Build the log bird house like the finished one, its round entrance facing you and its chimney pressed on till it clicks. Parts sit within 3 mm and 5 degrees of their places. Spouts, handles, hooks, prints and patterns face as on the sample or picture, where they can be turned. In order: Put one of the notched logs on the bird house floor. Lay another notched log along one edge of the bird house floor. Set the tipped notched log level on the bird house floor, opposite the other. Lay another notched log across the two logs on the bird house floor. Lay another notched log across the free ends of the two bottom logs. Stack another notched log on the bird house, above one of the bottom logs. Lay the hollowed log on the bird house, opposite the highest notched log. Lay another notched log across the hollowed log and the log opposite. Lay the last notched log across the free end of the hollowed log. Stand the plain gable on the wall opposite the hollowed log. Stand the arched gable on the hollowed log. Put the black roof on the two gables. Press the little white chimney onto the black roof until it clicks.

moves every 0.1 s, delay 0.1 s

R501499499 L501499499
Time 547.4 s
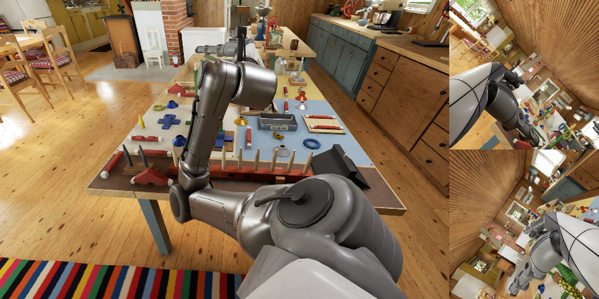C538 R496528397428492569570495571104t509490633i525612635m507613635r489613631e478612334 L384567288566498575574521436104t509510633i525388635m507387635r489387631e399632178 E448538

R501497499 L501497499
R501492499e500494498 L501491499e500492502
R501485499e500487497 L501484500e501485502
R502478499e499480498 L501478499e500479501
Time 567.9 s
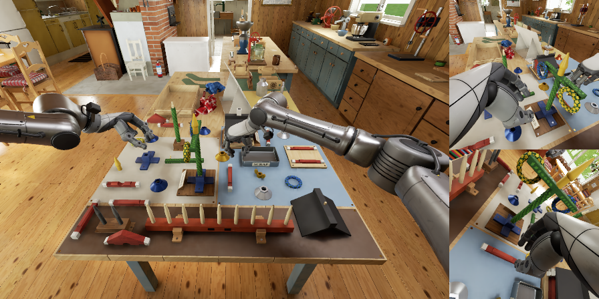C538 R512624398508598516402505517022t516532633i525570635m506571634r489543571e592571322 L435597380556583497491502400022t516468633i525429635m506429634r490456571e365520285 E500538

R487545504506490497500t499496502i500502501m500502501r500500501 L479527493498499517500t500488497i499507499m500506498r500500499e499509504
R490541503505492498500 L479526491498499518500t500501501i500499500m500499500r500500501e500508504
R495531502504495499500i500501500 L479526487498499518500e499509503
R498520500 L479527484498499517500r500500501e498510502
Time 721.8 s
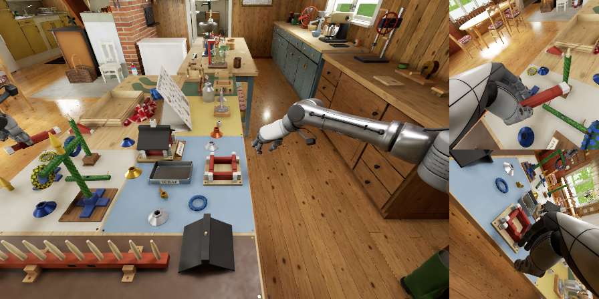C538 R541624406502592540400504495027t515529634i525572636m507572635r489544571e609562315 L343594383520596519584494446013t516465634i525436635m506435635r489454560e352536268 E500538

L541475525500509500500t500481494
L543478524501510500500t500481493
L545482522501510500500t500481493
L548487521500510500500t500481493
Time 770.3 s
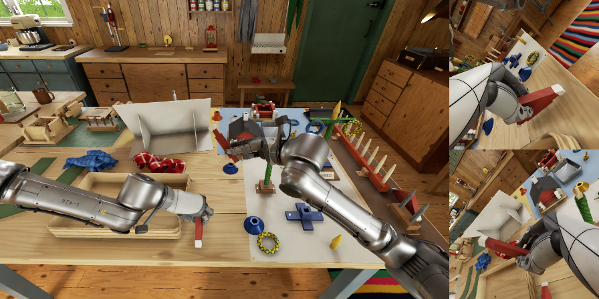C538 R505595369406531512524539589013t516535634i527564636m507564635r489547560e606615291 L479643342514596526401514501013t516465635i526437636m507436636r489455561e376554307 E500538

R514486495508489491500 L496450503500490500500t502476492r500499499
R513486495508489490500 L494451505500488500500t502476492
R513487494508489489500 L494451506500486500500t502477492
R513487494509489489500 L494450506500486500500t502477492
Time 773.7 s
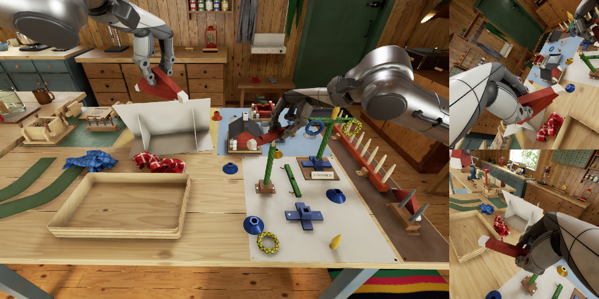C538 R535571357460591491451487586013t516535634i527564636m507564635r489547560e635561291 L464536357485596525450515415013t516465634i526437636m507436636r489454560e382485276 E500538

Lt501477492 B499483500
Lt501477492 B499477500
Lt501477492 B499471500
Lt501477492 B499465500
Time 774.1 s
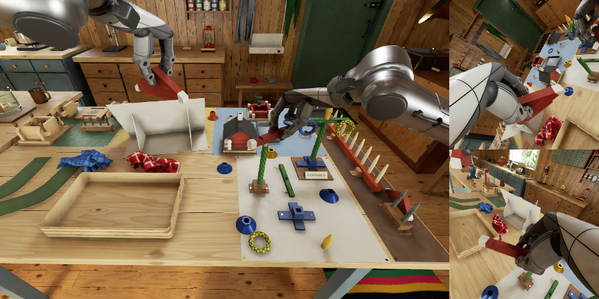C538 R535571357460591491451487586013t516535634i527564636m507564635r489547560e634561291 L464536357485596525450515415013t516465634i526437636m507436636r489454560e381485276 E500538

Lt501477492 B499460500
Lt501477492 B499456500
Lt501477492 B498451500
Lt501477492 B498447500
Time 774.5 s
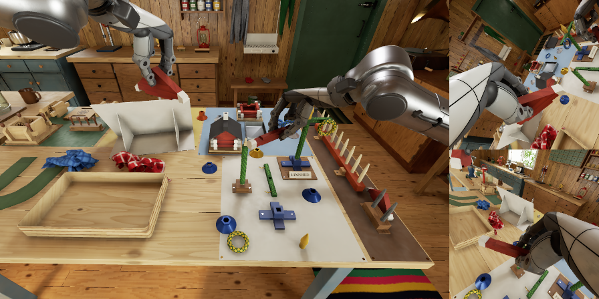C538 R535571357460591491451487586013t516535634i527564636m507564635r489547560e633561291 L464536357485596525450515415013t516465634i526437636m507436636r489454560e380485276 E500538

Lt501477492 B498443500
Lt501477492 B498439500
Lt501477492 B498436500
Lt501477492 B498434500
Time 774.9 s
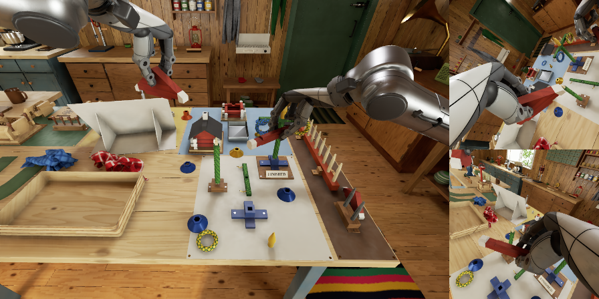C538 R535571357460591491451487586013t516535634i527564636m507564635r489547560e632561291 L464536357485596525450515415013t516465634i526437636m507436636r489454560e379485276 E500538

Lt501477492 B498432500
Lt501477492 B498430500
Lt501477492 B498429500
Lt501477492 B498429500
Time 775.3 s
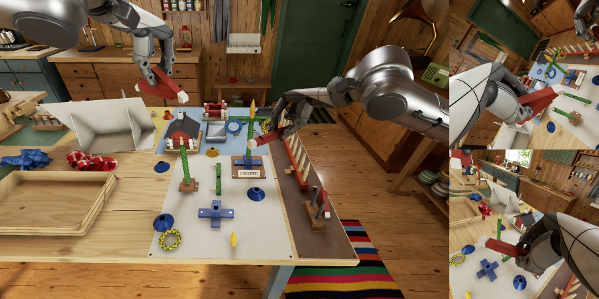C538 R535571357460591491451487586013t516535634i527564636m507564635r489547560e631561291 L464536357485596525450515415013t516465634i526437636m507436636r489454560e378485276 E500538

Lt501477492 B498429500
Lt501477492 B498429500
Lt501477492 B498430500
Lt501477492 B498431500
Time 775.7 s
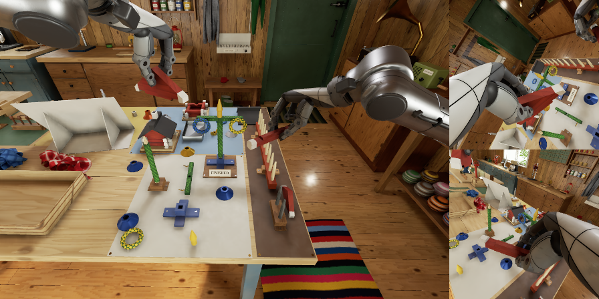C538 R535571357460591491451487586013t516535634i527564636m507564635r489547560e631561291 L464536357485596525450514415013t516465634i526437636m507436636r489454560e378485276 E500538

Lt501477492 B498433500
Lt501477492 B498436500
Lt501477492 B498440500
Lt501477492 B498443500
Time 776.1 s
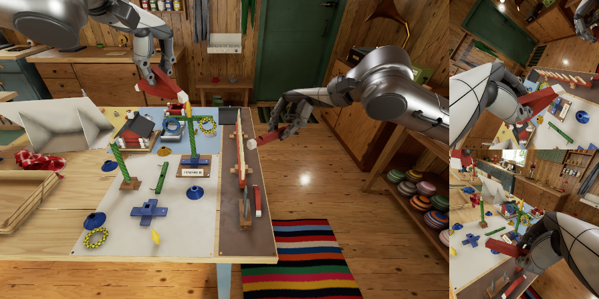C538 R534571357460591491451487586013t516535634i527564636m507564635r489547560e631561291 L464536357485596525450514415013t516465634i526437636m507436636r489454560e378485276 E500538

Lt501477492 B498446500
Lt501477492 B498451500
Lt501477492 B499456500
Lt501477492 B499461500
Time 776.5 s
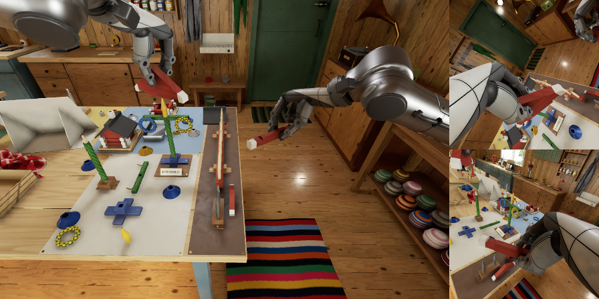C538 R534571357460591491451487586013t516535634i527564636m507564635r489547560e632561291 L464536357485596525450514415013t516465634i526437636m507436636r489454560e379485276 E500538

Lt501477492 B499466500
Lt501477492 B499472500
Lt501477492 B499477500
Lt501477492 B499483500
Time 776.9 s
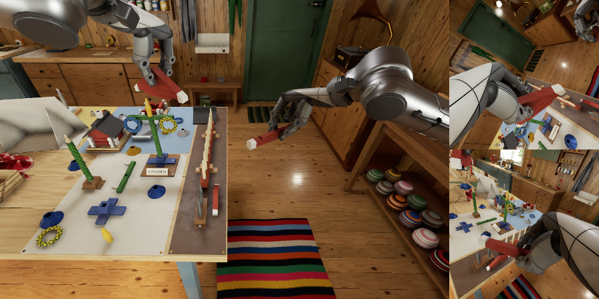C538 R534571357460591491451487586013t516535634i527564636m507564635r489547560e633561291 L464536357485596525450514415013t516465634i526437636m507436636r489454560e380485276 E500538

Lt501477492 B500489500
Lt501477492 B500495500
Lt501477492 B500497503
Lt501477492 B500494508
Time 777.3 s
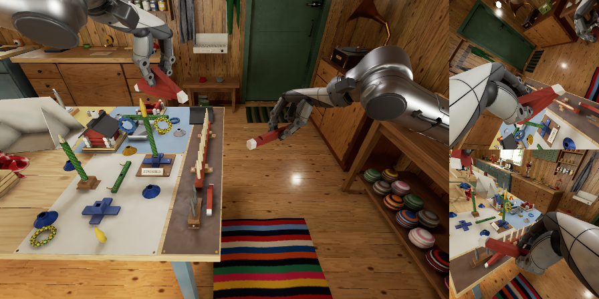C538 R534571357460591491451487586013t516535634i527564636m507564635r489547560e634561291 L464536357485596525450514415013t516465634i526437636m507436636r489454560e381485276 E500538

Lt501477492 B500489515
Lt501477492 B500483522
Lt501477492 B501478528
Lt501477492 B501473535
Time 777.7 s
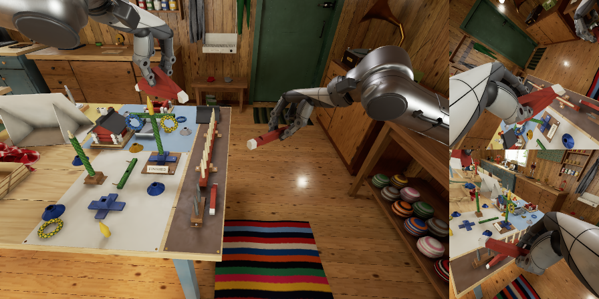C538 R535571357460591491451487586013t516535634i527564636m507564635r489547560e635561290 L464536357485596525450515415013t516465634i526437636m507436636r489454560e382485277 E500538

Lt501477492 B501469541
Lt501477492 B501465546
Lt501477492 B502461552
Lt501477492 B503457557
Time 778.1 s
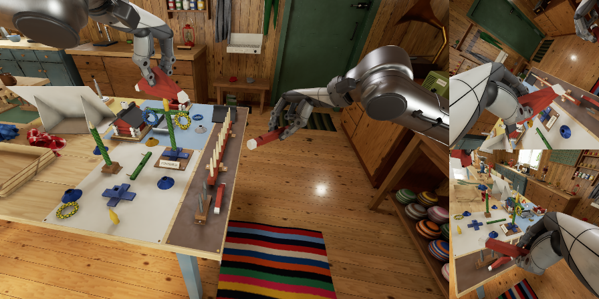C538 R535571357460591491451487586013t516535634i527564636m507564635r489547560e635561288 L464536357485596525450515415013t516465634i526437636m507436636r489454560e382485278 E500538

Lt501477492 B503452562
Lt501477492 B503449567
Lt501477492 B503447571
Lt501477492 B504444574
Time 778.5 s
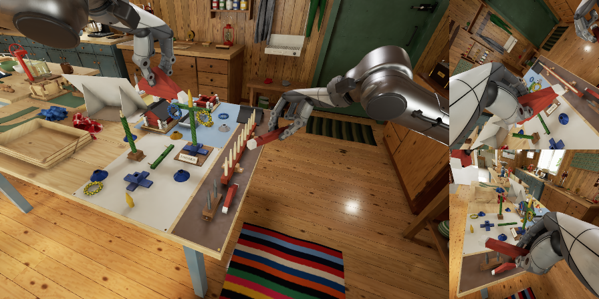C538 R535571358460591491451487586013t516535634i527564636m507564635r489547560e634561288 L464536357485596525450515415013t516465634i526437636m507436636r489454560e381485279 E500538

Lt501477492 B504441577
Lt501477492 B504439579
Lt501477492 B504438581
Lt501477492 B505437583
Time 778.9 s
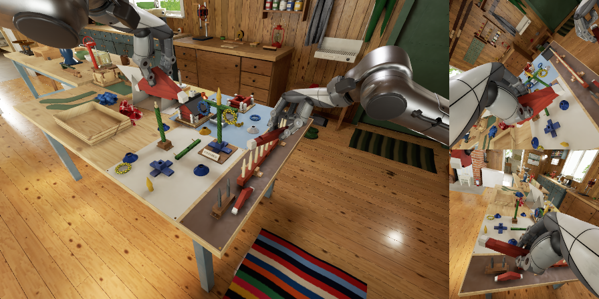C538 R535571358460591491451487586013t516535634i527564636m507564635r489547560e634561287 L464536357485596525450515415013t516465634i526437636m507436636r489454560e381485280 E500538

Ri497487495 Lt501477492 B505437583
Lt501477492 B505437583
Lt501477492 B505437583
Lt501477492 B505438582
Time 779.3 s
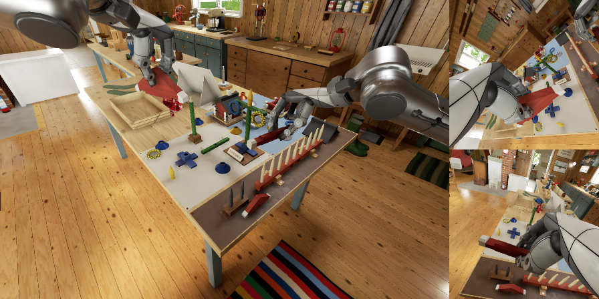C538 R535571358460591491451487586013t516535634i526564636m507564635r489547560e634561287 L464536357485596525450515415013t516465634i526437636m507436636r489454560e381485280 E500538

Lt501477492 B505439581
Lt501477492 B504441578
Lt501477492 B504442576
Lt501477492 B504444573
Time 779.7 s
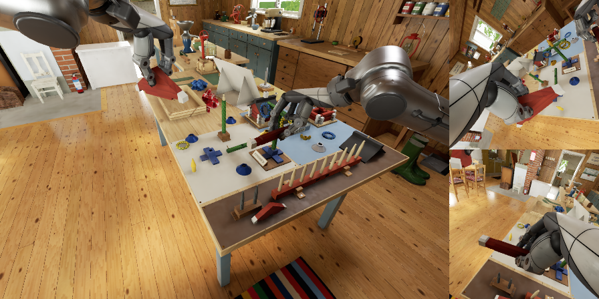C538 R535571358460591491451487586013t516535634i526564636m507564635r489547560e634561287 L464536357485596525450515415013t516465634i526437636m507436636r489454560e381485279 E500538

Lt501477492 B503447569
Lt501477492 B503451565
Lt501477492 B503454561
Lt501477492 B502457556
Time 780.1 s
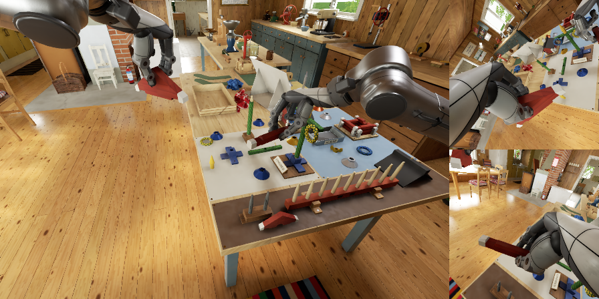C538 R535571358460591491451487586013t516535634i526564636m507564635r489547560e634561288 L464536357485596525450515415013t516465634i526437636m507436636r489454560e381485279 E500538

Lt501477492 B501462551
Lt501477492 B502466545
Lt501477492 B501470539
Lt501477492 B501475532
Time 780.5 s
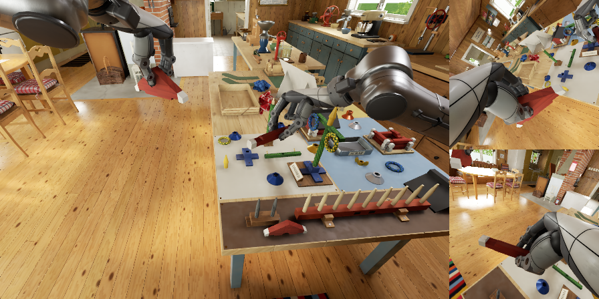C538 R535571358460591491451487586013t516535634i526564636m507564635r489547560e634561289 L464536357485596525450515415013t516465634i526437636m507436636r489454560e381485278 E500538

Lt501477492 B501481526
Lt501477492 B500485520
Lt501477492 B500490513
Lt501477492 B500495506
